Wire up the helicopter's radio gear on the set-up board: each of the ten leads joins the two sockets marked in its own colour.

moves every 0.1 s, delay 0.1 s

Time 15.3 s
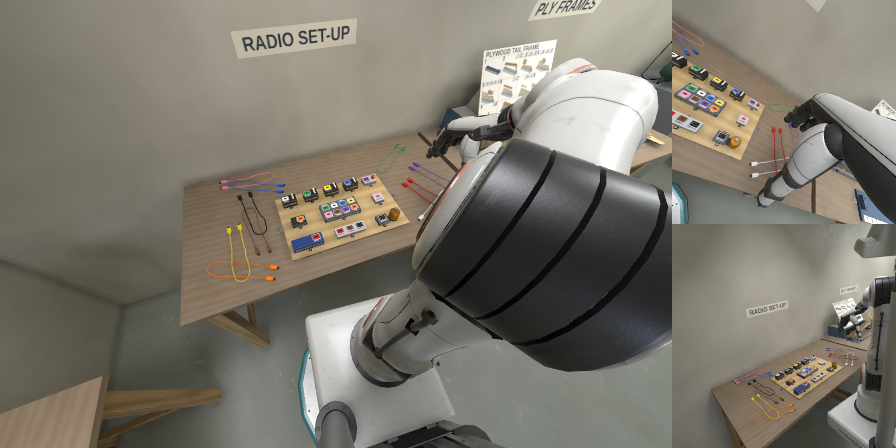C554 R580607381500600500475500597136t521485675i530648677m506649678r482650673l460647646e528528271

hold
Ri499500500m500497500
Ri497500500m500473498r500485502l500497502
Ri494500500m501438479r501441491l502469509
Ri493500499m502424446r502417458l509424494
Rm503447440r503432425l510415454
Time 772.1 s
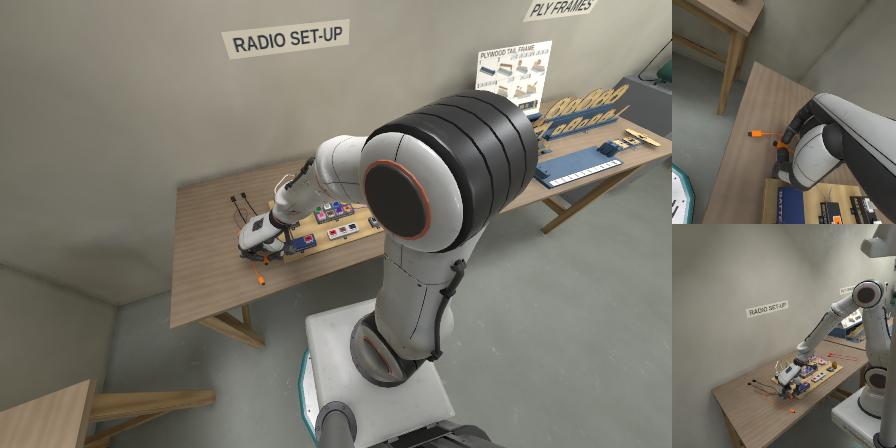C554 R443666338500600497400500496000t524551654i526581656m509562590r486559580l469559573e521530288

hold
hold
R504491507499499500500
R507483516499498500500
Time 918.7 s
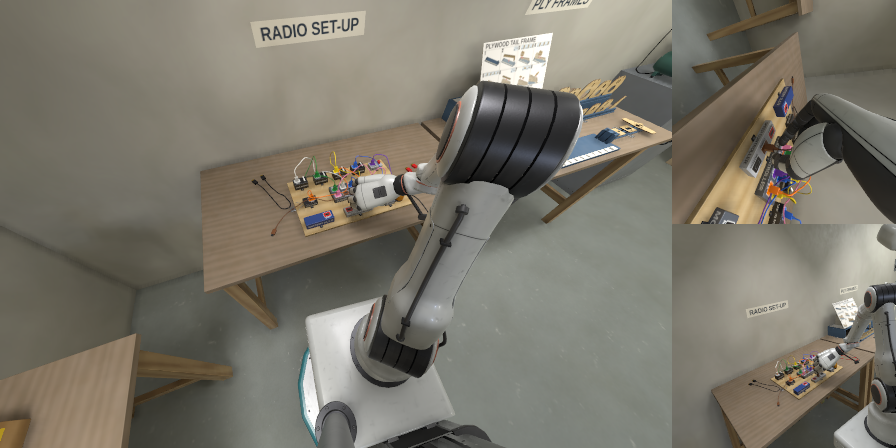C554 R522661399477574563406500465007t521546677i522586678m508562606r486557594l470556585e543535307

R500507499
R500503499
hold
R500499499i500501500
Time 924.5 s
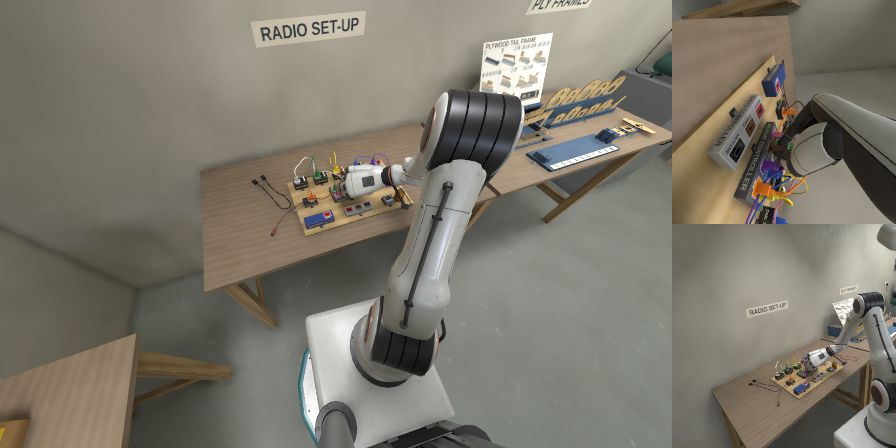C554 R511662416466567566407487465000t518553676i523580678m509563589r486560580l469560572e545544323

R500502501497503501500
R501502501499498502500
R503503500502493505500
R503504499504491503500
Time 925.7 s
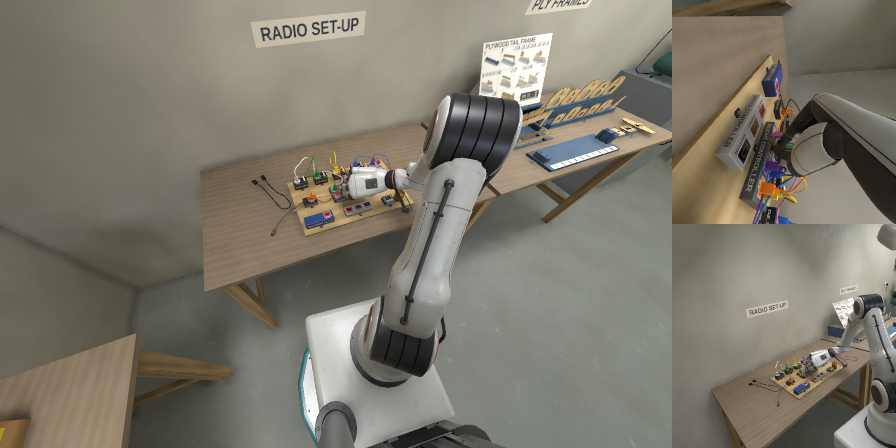C554 R512663417461565566409483463000t518554675i523582678m509564589r485561580l469560573e547546326

hold
hold
R500504500500502500500
R500504500500503500500
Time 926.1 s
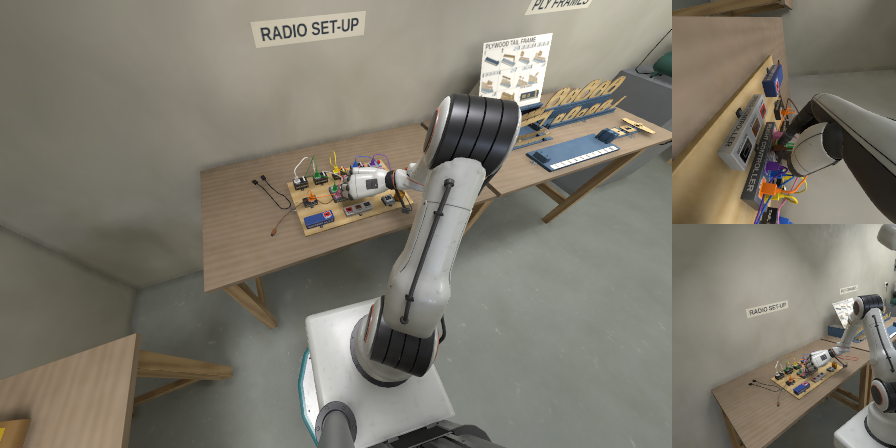C554 R512663417461565566409483463000t517555675i523583678m509564589r485561580l469560573e547546325

R500504501500499499500
R501505502500495499500
R501506501499499500500
R500506500499504500500
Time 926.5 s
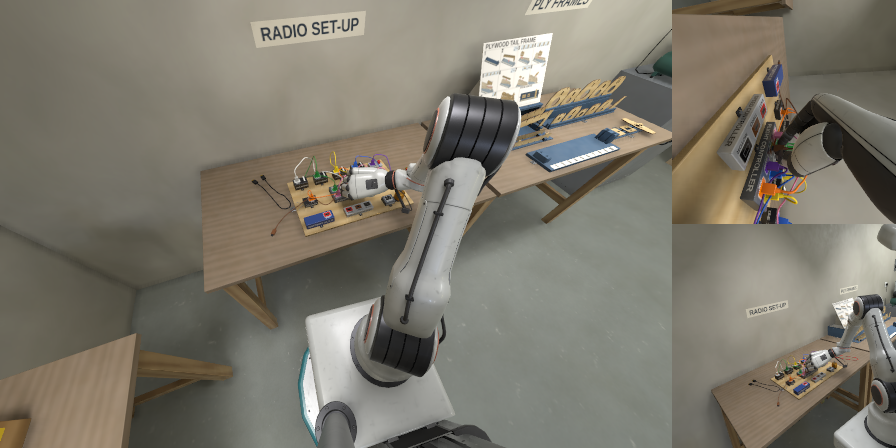C554 R512663417460564565410483461000t517556674i523583678m509564589r485561580l469560573e547546326

R500506500500502499500
R501507501500497499500
hold
R501507501499500500500
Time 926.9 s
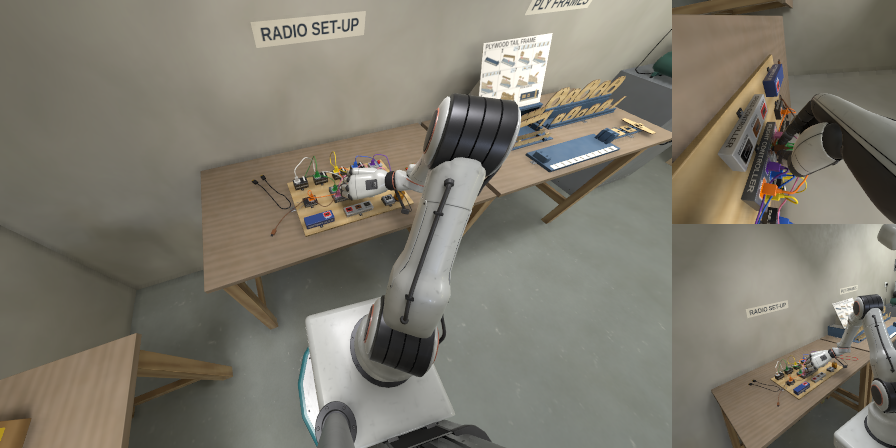C554 R512664417461564566409483462000t516557674i523584678m509564589r485561580l469560573e547546326

hold
R501507500499501499500
hold
hold
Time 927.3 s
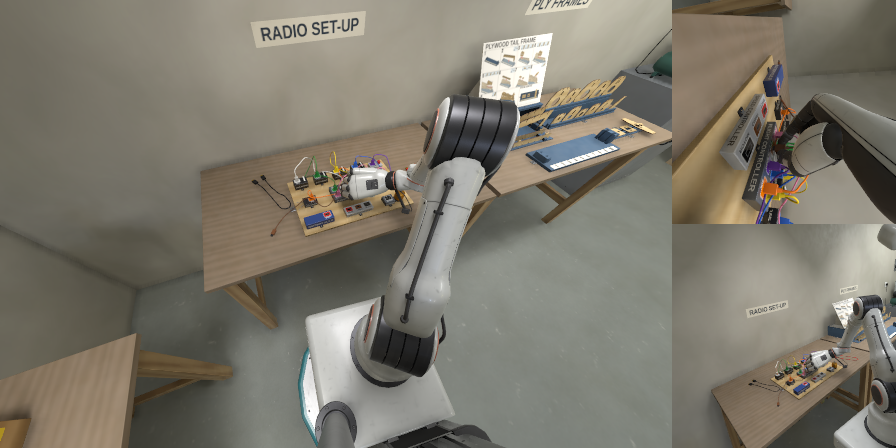C554 R512664417461564566409483462000t515557674i523584678m509564589r485561580l469560573e547546327

R500504500500505499500
R499503500499509499500
R499502501498510498500
R500502502497507498500
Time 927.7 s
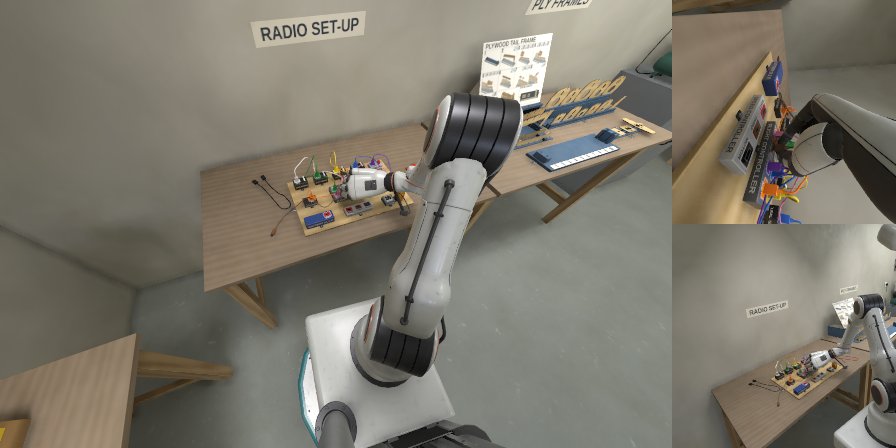C554 R512664417465565568407483468000t515557674i523584678m509564589r485561580l469560573e546545324

R501502503496499500500
R504502504496491502500
R505504504499486503500
R505505502503485504500
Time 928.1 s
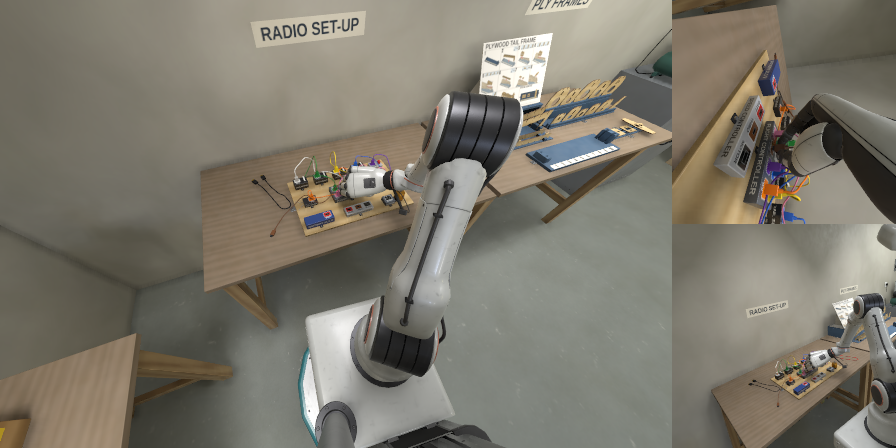C554 R512664417464568564407481468000t515557674i523584678m509564589r485561580l469560573e546545325

R504505501506488502500
R502505501507493498500t510531487i507459481
R499504500505503495500
R497504499502513494500
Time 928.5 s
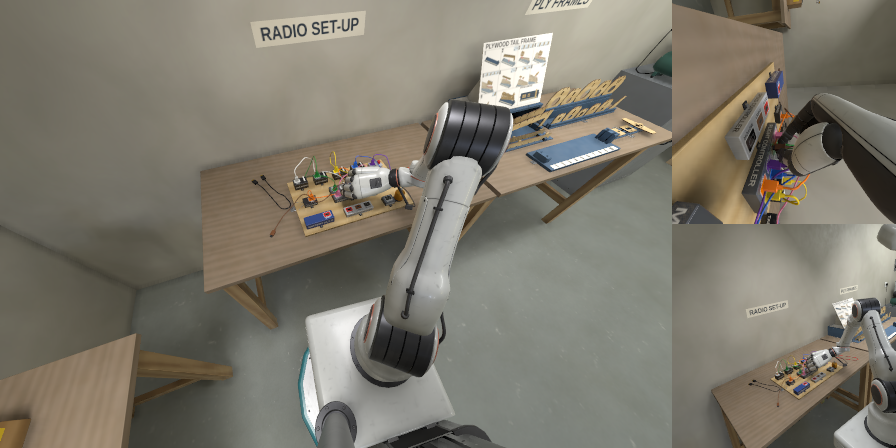C554 R512664417452562562414482451000t516559673i523586679m509564589r485561580l469560573e549550330

R497504498499518497500
R498504498497518500500
R499505500496513501500
R500506501497508501500
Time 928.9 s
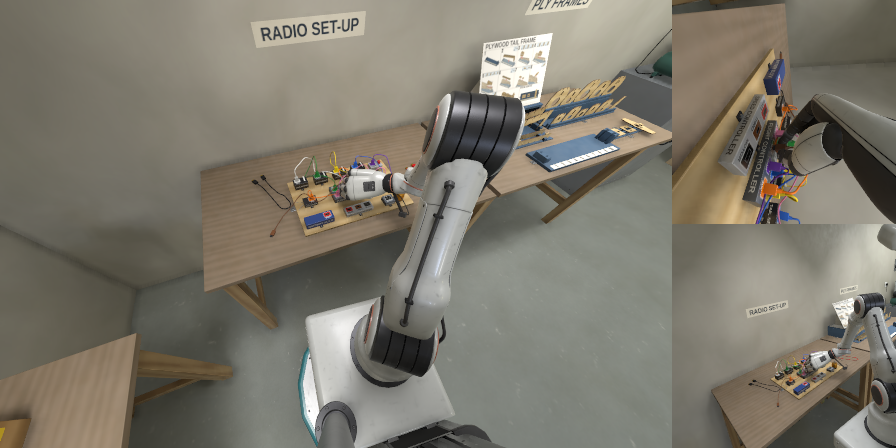C554 R512664417469564570405485472000t515558674i522585679m509564589r485561580l469560573e545543323

R501507501499502501500
R502508501500497500500
R503508502500495500500
R502507503500496500500
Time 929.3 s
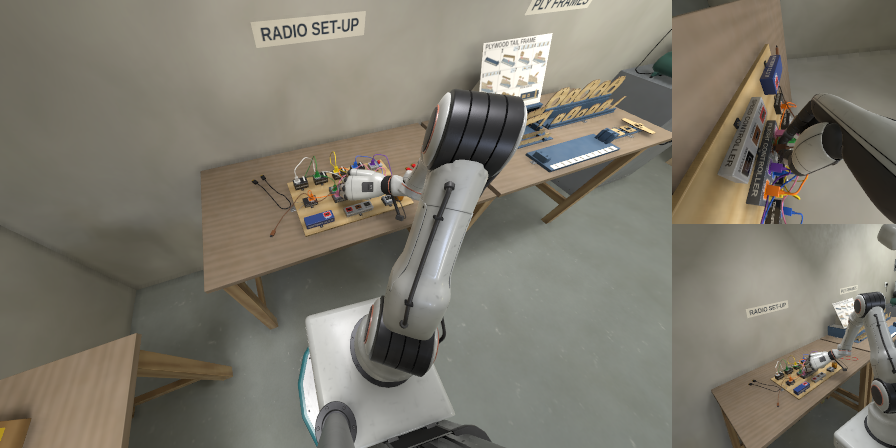C554 R512664417470565570405483474000t514559674i522585679m509564589r485561580l469560573e546544323

R502507502499498499500
R502507502499499499500
hold
hold
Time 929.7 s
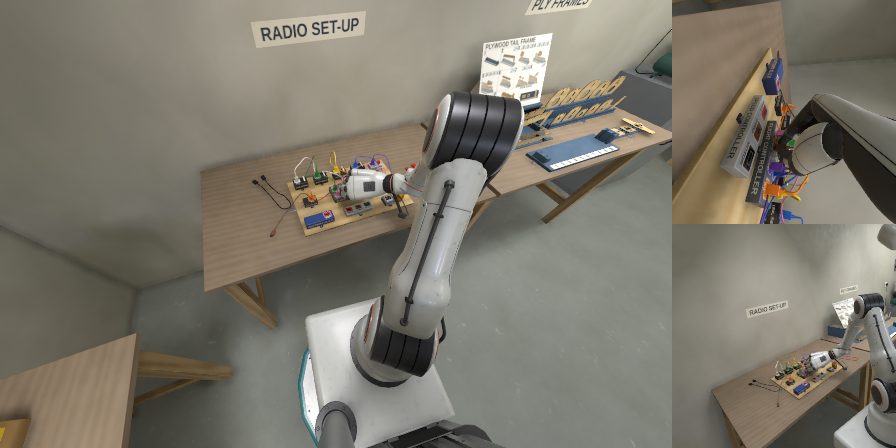C554 R512665417467564569406483471000t513559674i522585679m509564589r485561580l469560573e546545324

R502504502499496499500
R503503503499492499500
R504503504498491499500
R504502503497494498500
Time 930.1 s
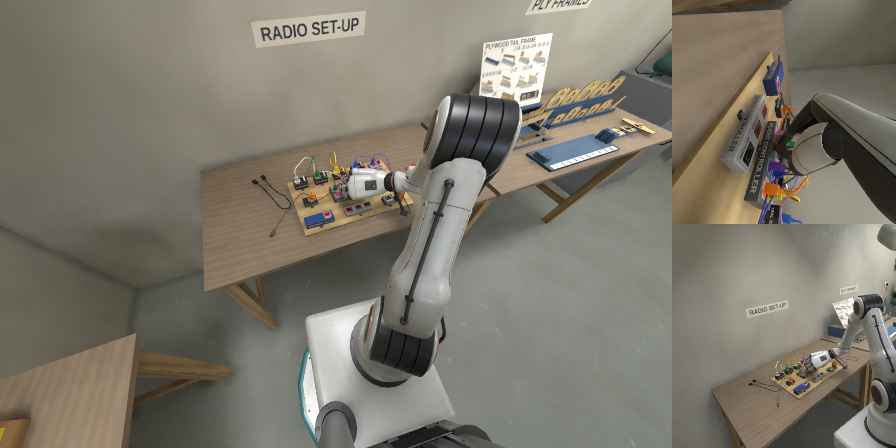C554 R512664417463565566408483465000t514559674i522585679m509564589r485561580l469560573e547546326

R502503502496502499500
R501503501496510501500
R500504499499515503500
R499505498503516504500
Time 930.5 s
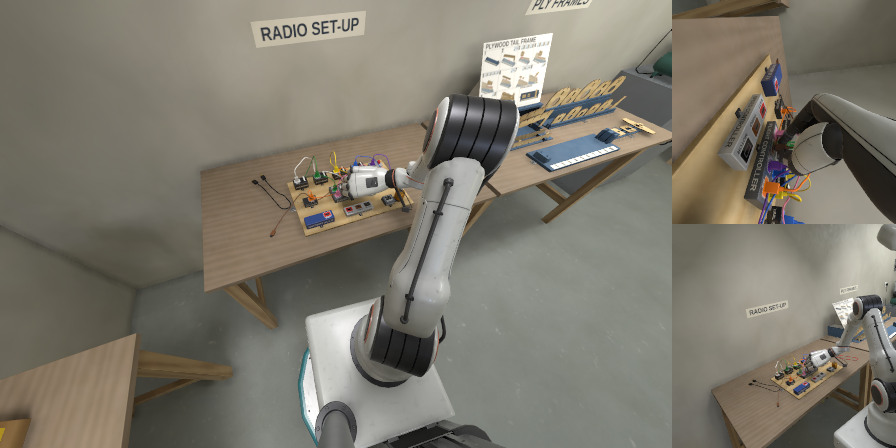C554 R512664417463568563408481467000t515559674i522585679m509564589r485561580l469560573e547546326

R499505497506513500500t510531486
R500505498506508496500
R501505500504497494500
R503504502502488493500
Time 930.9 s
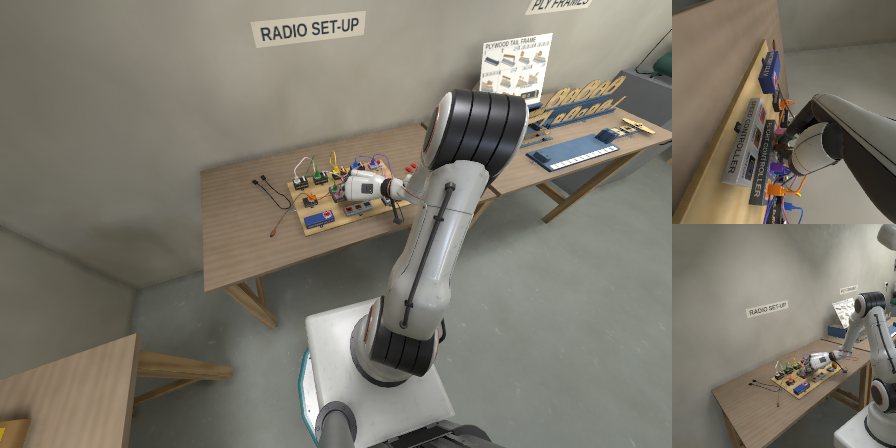C554 R512664417474563573403481482000t514558674i522585679m509564589r485561580l469560573e545542321

R504504503499491496500
R503504503496497500500
R503505503495500502500
R503507503
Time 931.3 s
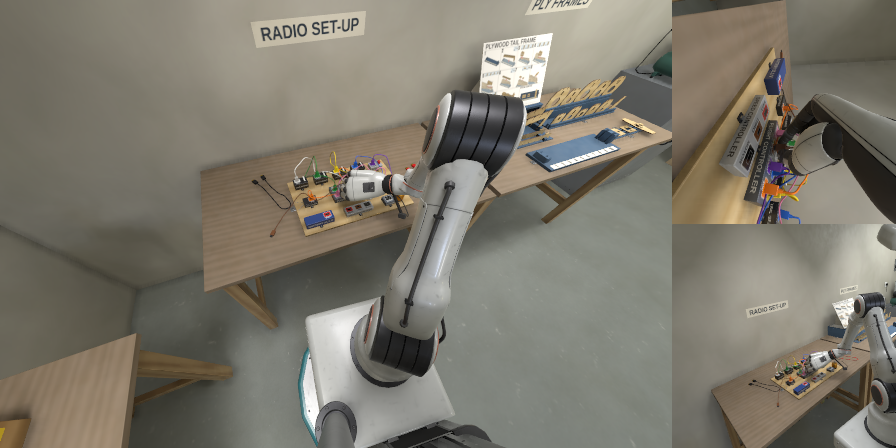C554 R512664417468564570406485471000t514558674i522585679m509564589r485561580l469560573e546544323

hold
R502508501500501500500
R502509501
hold
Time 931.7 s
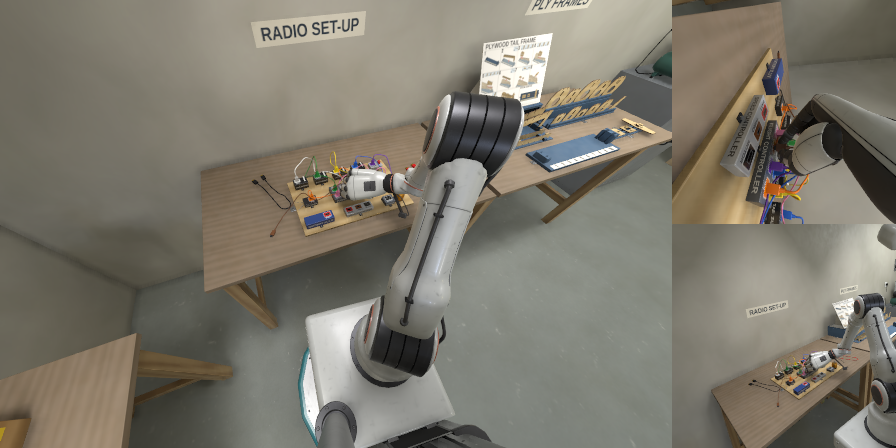C554 R512665417467565569406483471000t513559674i522585679m509564589r485561580l469560573e546545324

hold
hold
hold
R503506502498501502500
R504505502497500505500
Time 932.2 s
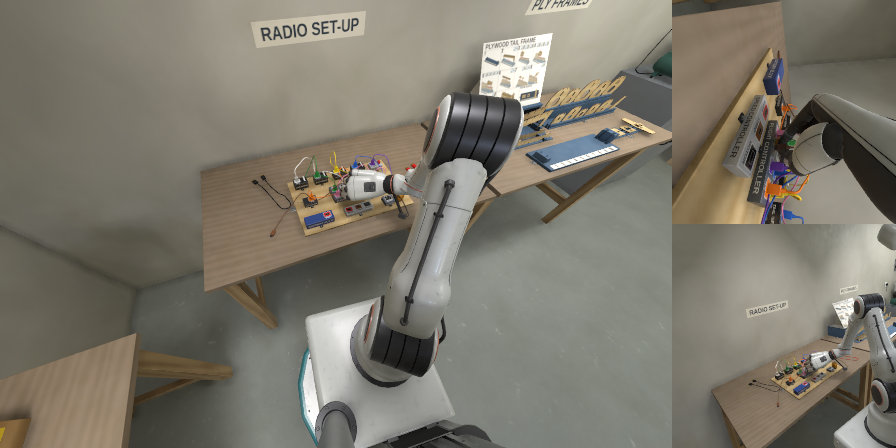C554 R512665417466564569406482471000t512559673i522586679m509564589r485561580l469560573e546545325

R505505503497498506500
R504506503498498505500
R502506502498502503500
R501507501499506500500
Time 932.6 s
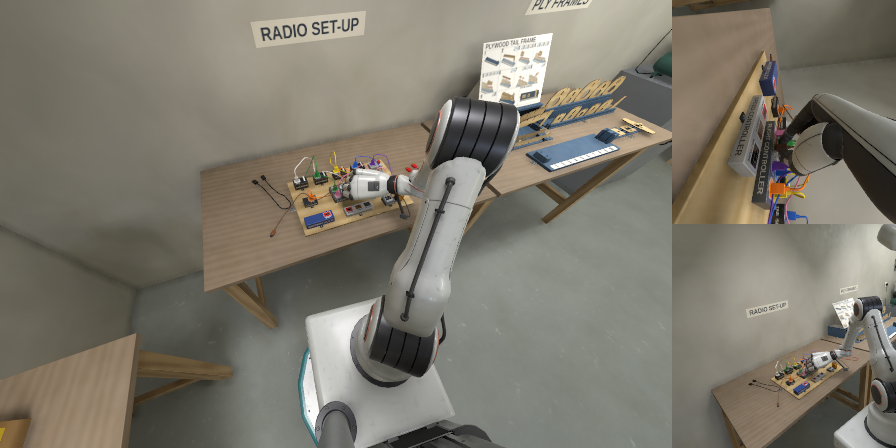C554 R512665417460563566408473471000t512560673i522586679m509564589r485561580l469560573e549548328

R502508502500502499500
R503508502500496499500
R503508503499498500500
R502507502499502500500
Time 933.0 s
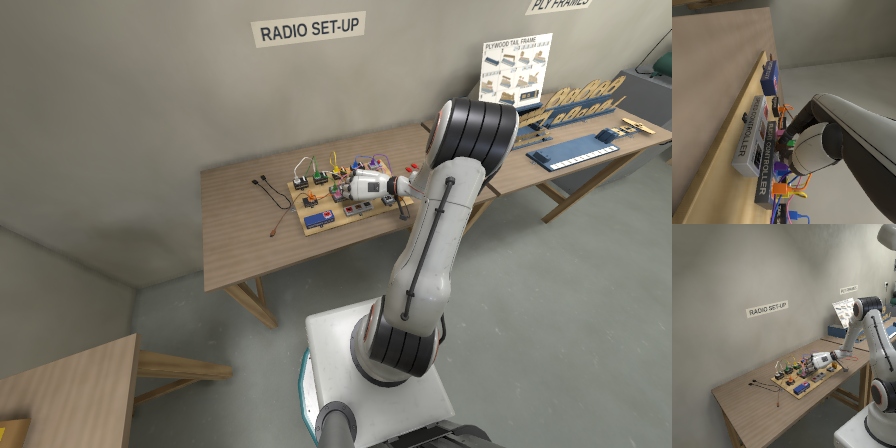C554 R513666417459563566409473470000t512560673i522586679m509564589r485561580l469560573e550549329

R502507502499503499500
hold
hold
R501503501t513527489i508460483r500501499
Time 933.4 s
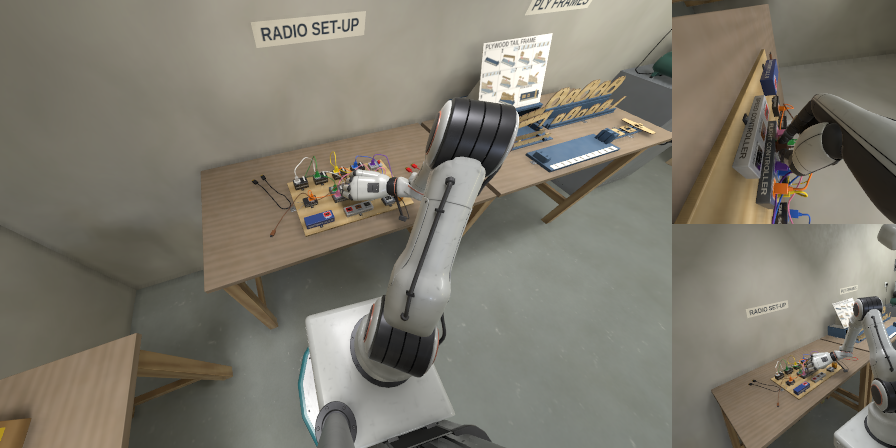C554 R513666417461563567408473472000t512560673i522586679m509564589r485561580l469560573e549548329

R500499499t512520493i506466487l500500499
Rt511514496i505474491m500500499
R500500499t509510497i502479493
R500500499t508508498i500482494
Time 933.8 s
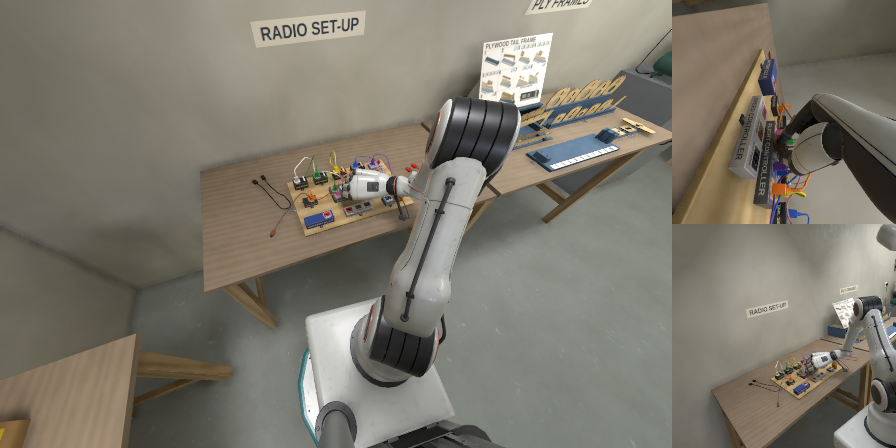C554 R512665416461564566408473472000t515558674i524585679m509564588r485562579l468560572e549547327

R501499499t508506499i501484495m500500501
Rt508505499i502486496
Rt507505499i501488496
Rt506504499
Rt506503500i501489497
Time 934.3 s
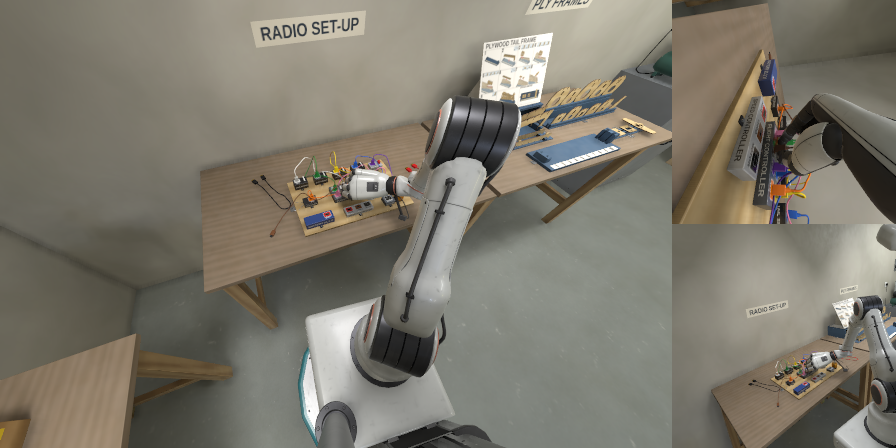C554 R512665416461564566408473472000t515557675i522585679m509564589r485562579l468560572e548547327

Rt505502500i501492498
R501499500t502501500i501497499
R500499499t500499500i500501500
hold
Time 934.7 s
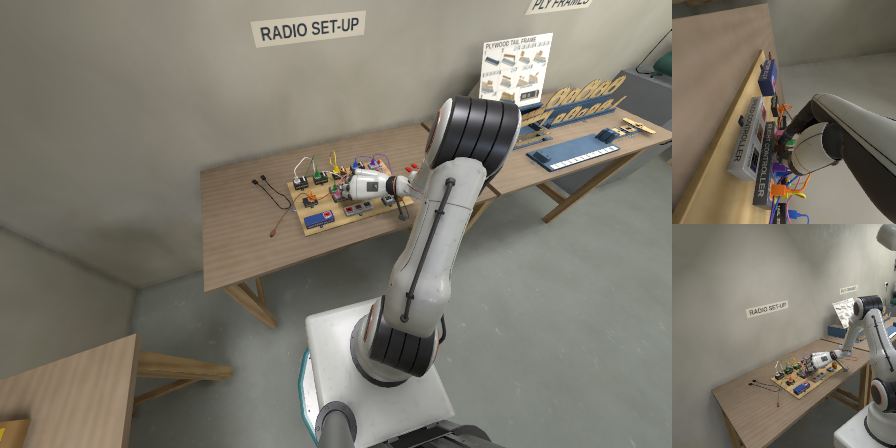C554 R512665416462564566408473472000t515556675i523586679m509564589r485562579l468560572e548547327

R501498497t500498500i499502500
R504496493t500497500i499502500
R507493488t500495500i499504499
R509486484
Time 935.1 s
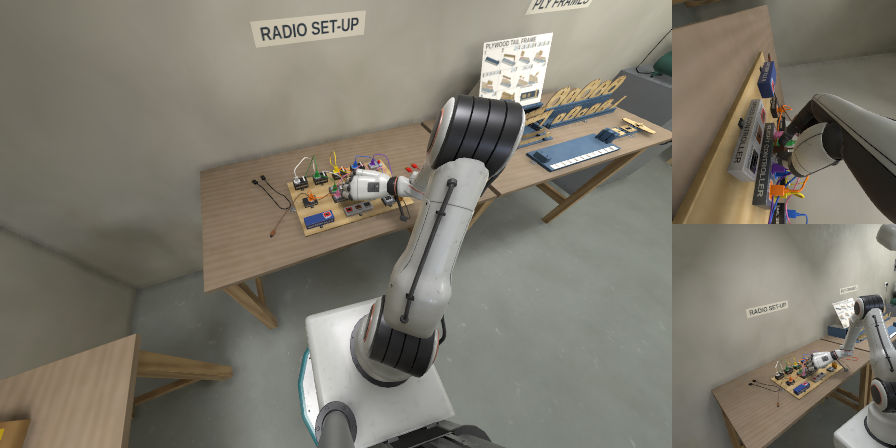C554 R514664414462564566408473473002t514553675i522589679m510564589r485562579l468560572e549546324

R509479482t502496501i500501500m500499503r500499502l500499502
R506473488t504496501i500498500m500498506r500498506l500499504
R502471496t505496501m499498511r501495507l502497508
R499481499t504497501i500497499m499500507r500498508l501498505
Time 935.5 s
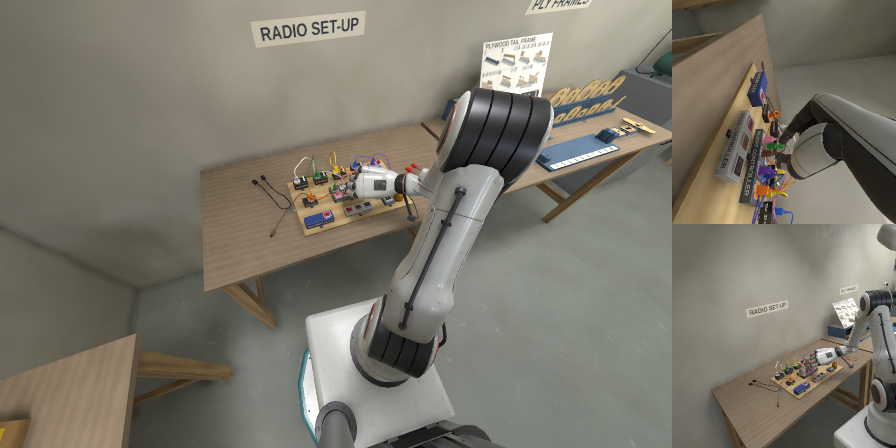C554 R517654409462564567408473473006t517548676i522590679m510562594r486560583l468558575e548541317

Rt503498501m500500504l502497505
Rm500500503r500500506l501498504
R500500500m500500503r500500503
Rm500500503r500500502l500500502
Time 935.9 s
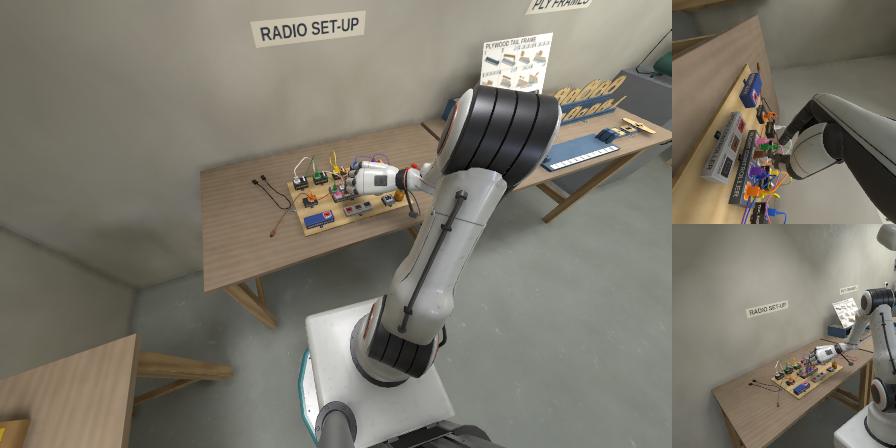C554 R516651409462564566408473472008t521546677i522588678m509562601r486557591l470555582e547539314

Rt500494501i499509502m500500502
Rt500475504i498529504m500500502
Rt500458502i498547501m500500502r500500501
Rt501454499i500547496m500500502l501501501
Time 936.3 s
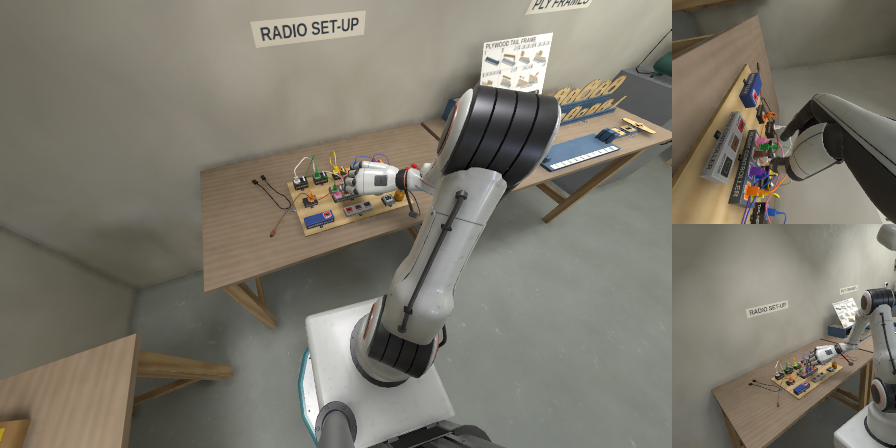C554 R516651409461564566408473472048t521521680i520618682m509562604r486558592l469555583e547539314

Rt501463495i502530494r500500501
hold
hold
hold
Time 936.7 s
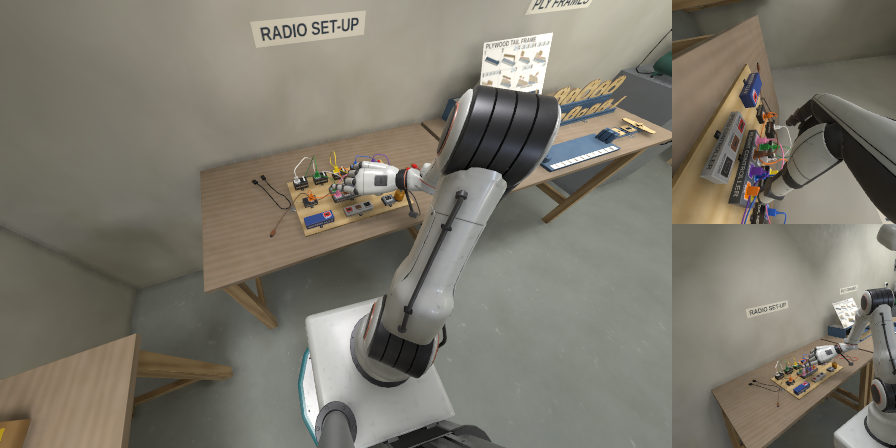C554 R516651409461564566408473472096t522486676i522643678m509562605r486558593l470556584e547539314

hold
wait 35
R497492492t499506501i499500500
R493485484t499512501i499494500
R488479478498501499500t500515501i500490500
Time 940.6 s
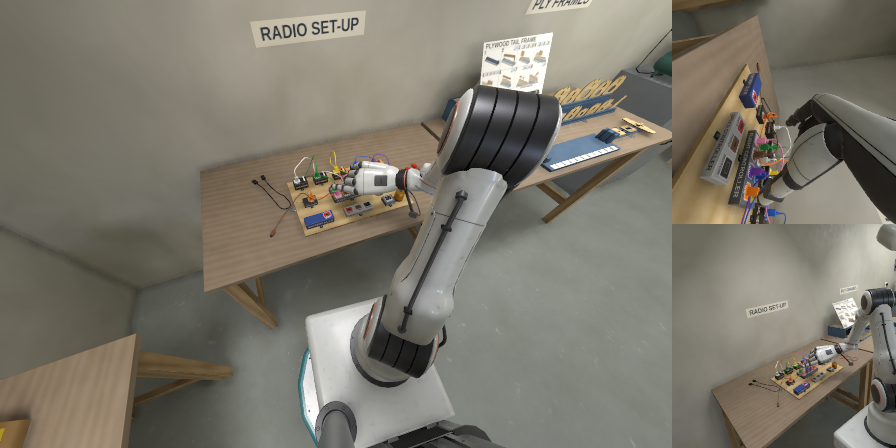C554 R515649407461564566408473472092t521488676i522642678m509562605r486558593l470556584e545537310

R484477477495503499500t500513500i500490499
R476479477491504498500t500512500i500490500
R467485478489505497500t500512500i500488500
R458490480486507496500t500513500i500488500
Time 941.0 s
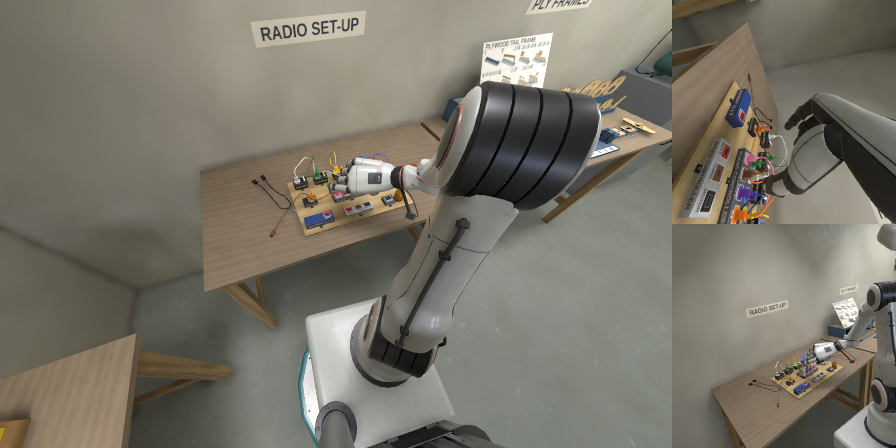C554 R509642398466570563406473478070t521504677i521630678m509562605r486558593l470556584e539531298

R452494482484508496500t500511500i500489500
R452497484484508496500t500509498i500488493
R454499486484508497500t500509492i500488487
R455500488483509497500t501510485i502488480
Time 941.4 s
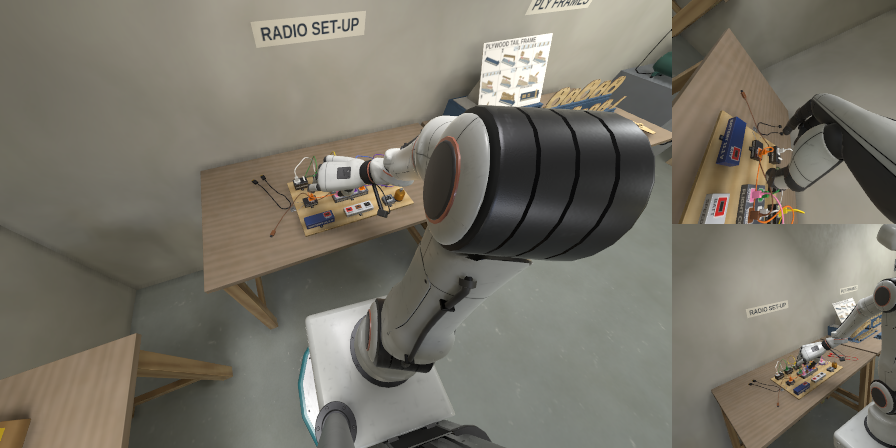C554 R490640390478585548403477496047t521519676i522613677m509562605r486558593l470556584e532528283

R458501490484508497500i502490486
R459503491485507497500t500503491i502490493
R460506492486507497500t501506492i501491499
R459510493486508497500t502511493
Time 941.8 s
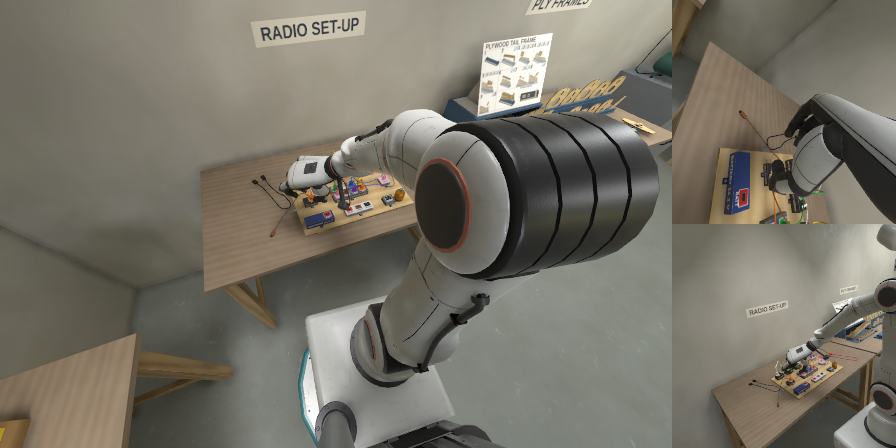C554 R469642383490596525402486515028t522530660i524596657m509562605r486558593l470556584e529528283

R459515494486508498500t502510496i501494500
R461523497487507498500t501507499
R466531501488506498500
R474536504491505499500
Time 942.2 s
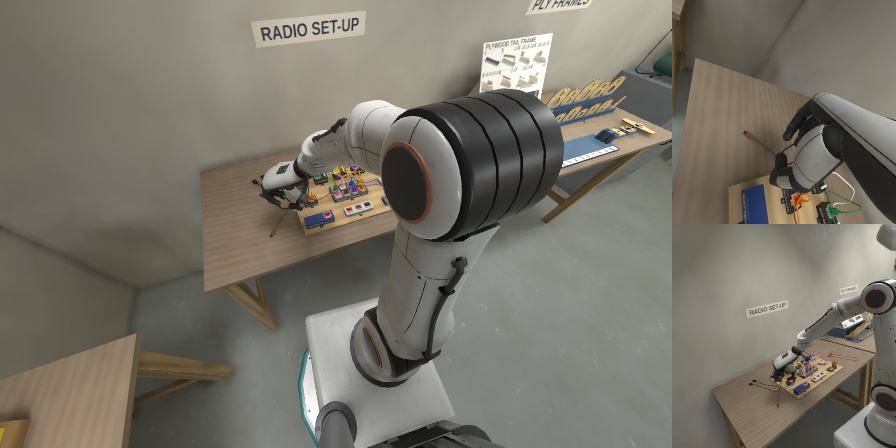C554 R452651380498600504404497529013t524541655i525589657m509562605r486558593l470556584e521531296

R482537505494503500500t500502500
R489531504
R492523504t500502500
R496512502501500501500t500500499i500498499
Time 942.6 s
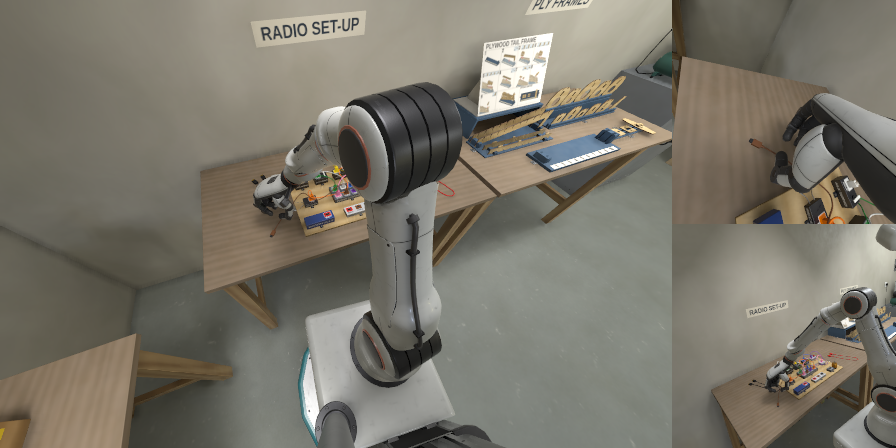C554 R445664381499600496405501532011t524543655i525588657m509562605r486558593l470556584e516535306

R500503500t500503498i500495498m500500498r500500498l500500498
Rt500501500i500499500m499500500r500499500l500500501
Rt500504499i500497499m500500499r500500499l500500499
Rt500501501i500502501m500500502r500500502l500500501
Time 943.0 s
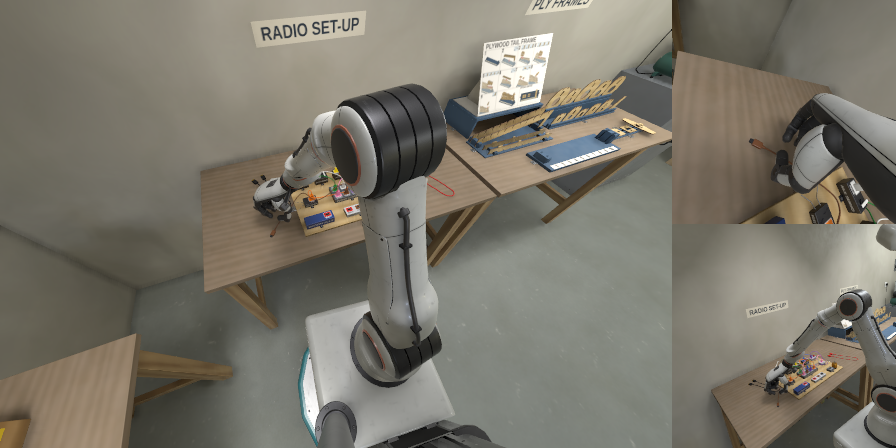C554 R443667381499600497405500532007t524545654i525585656m509562604r486557592l470556583e514536308

Rr500500501
Rt500499501
R502499500
hold
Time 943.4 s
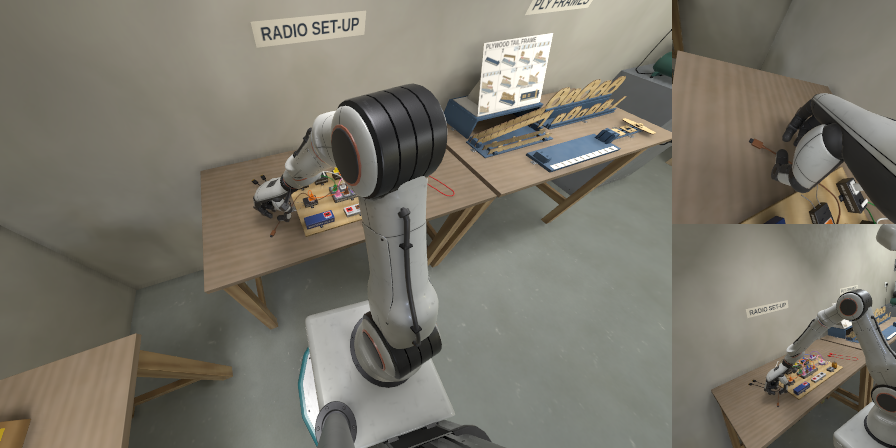C554 R444667382499600497405500533007t524546655i525587657m509562606r486557594l469556584e514536308

hold
hold
R497504488500499500500
R493510479500498500500
R493514480
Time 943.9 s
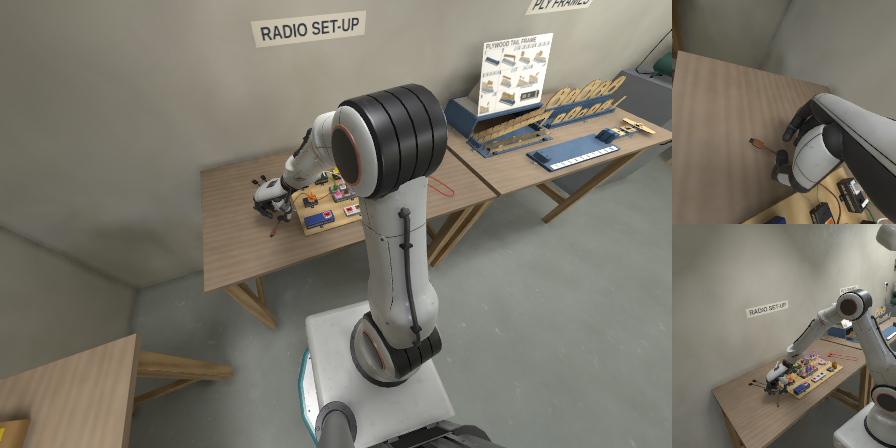C554 R443668380499600496405500532008t524546655i525587657m509562606r486557594l469556584e514536308

R496515485500498500500
R498517491
R499516494
R500513497
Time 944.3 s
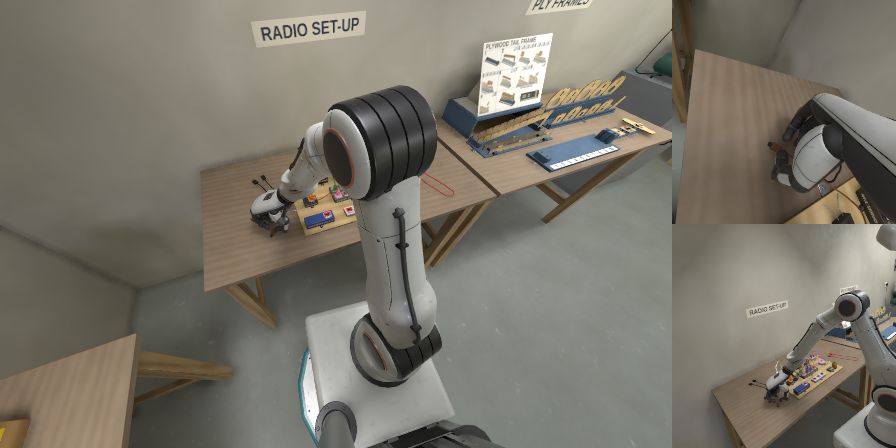C554 R441676373499600496404500530008t524546655i525587657m509562606r486557594l469556584e511538309

R501509498
R501505499
Ri499501501
hold
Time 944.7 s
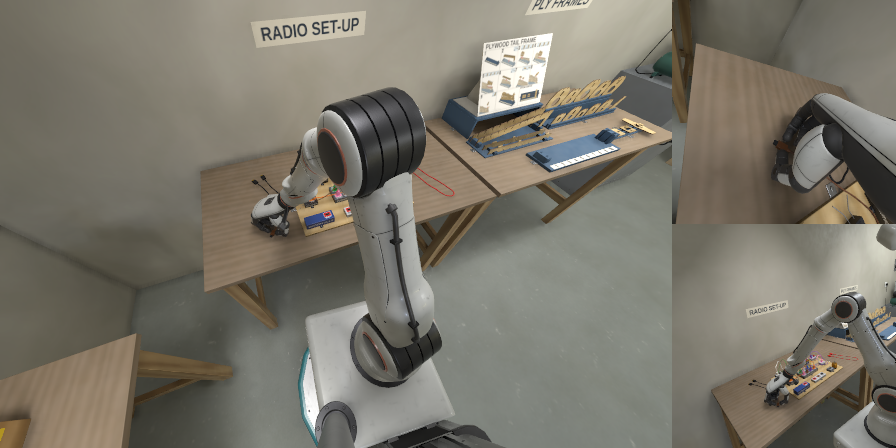C554 R440679373499600497405500530007t524546654i525587655m509562606r486557594l469556584e510538311

hold
Rt500505501i500497502
hold
Ri500497501
Rt500503500i500496501
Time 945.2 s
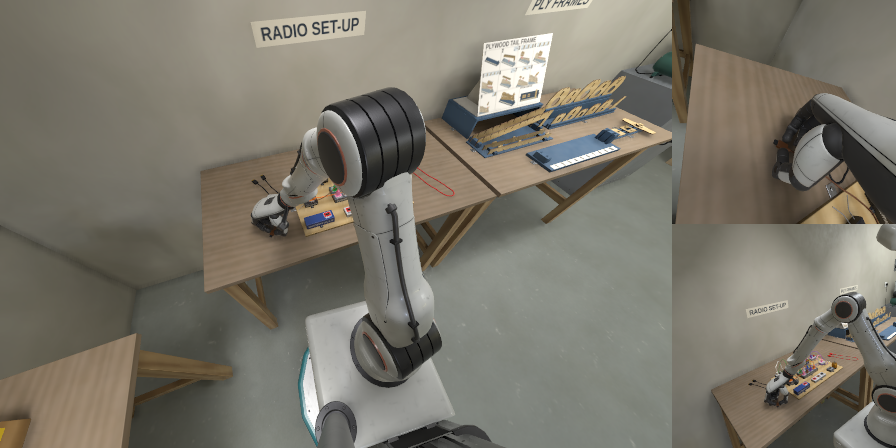C554 R440678373499600497405500530002t524550654i525584656m509562606r486557594l469556584e510538311

hold
Rt501498500i500501501
Rt501501499i500499500m500500498r500500499l501500499
Rt501504498i501496499m500499495r500500496l501501496
Rt501506497i501494498
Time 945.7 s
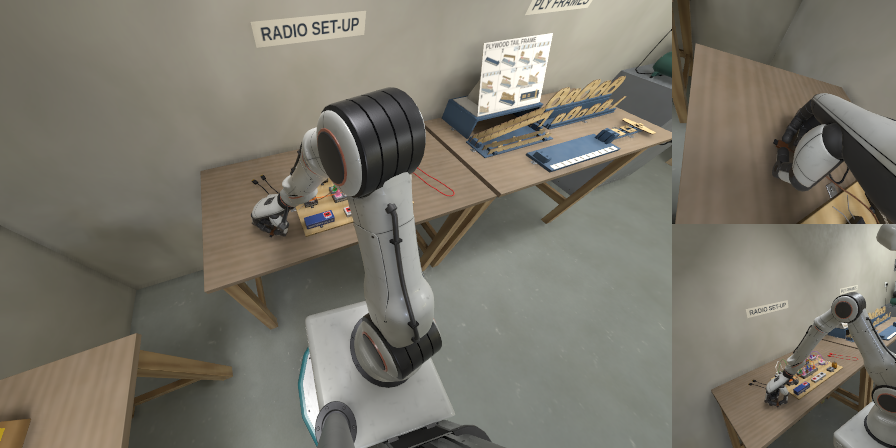C554 R440679373499600497405500530001t524550654i526583655m509562605r486557593l470556584e510538311

Rt501506498m500500495r500500496l501501496
R502501498t501506498m500500495r500500496l501501497
R502498498r500500496l501501497
R502493499i501494498m500500496r500501496l500501497
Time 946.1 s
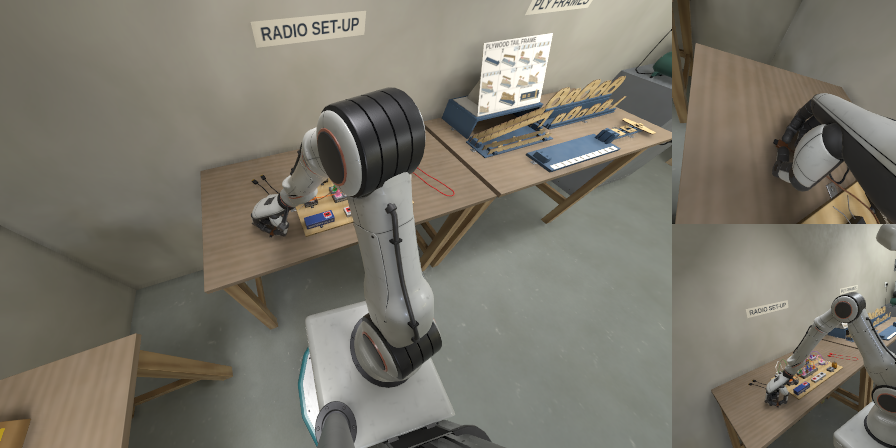C554 R440679373499600496405500530000t525551653i526582655m509561598r486557588l470557579e510538311

R501488500t501507498m500500496r500501496l500500497
R501483500m500500496r499501496l500501497
R501480499i501493497m500501496r499501496l500501497
R501478499
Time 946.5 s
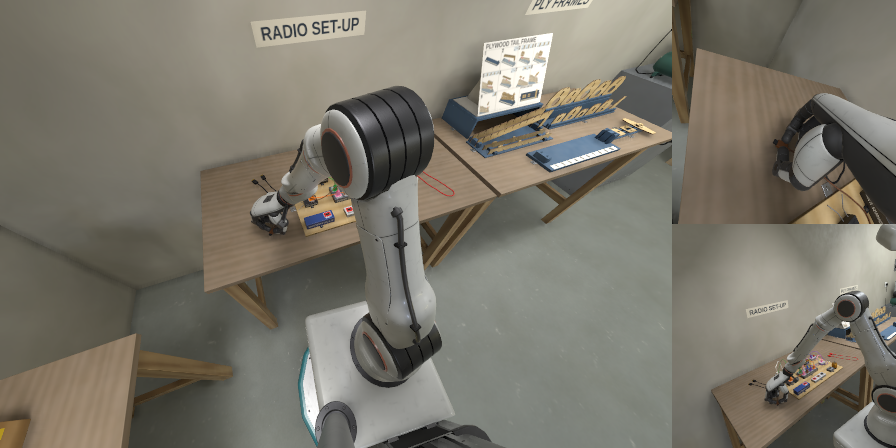C554 R440674373499600496405500530000t525552654i526582656m509561593r486558583l470558575e512537308

R501479500t500507497m500502498r500502498l500501498
R501485500
R501493500
Rm500501499r499502499
